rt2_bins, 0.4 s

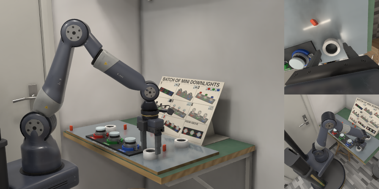R 327 -318 49, 0 0 -100, -26 -96 0, 75. Base. Camera -649 -1051 453, 78 61 -16, 61 -79 -3

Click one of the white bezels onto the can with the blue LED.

0 128 128 120 128 128 128 82 128 128 128
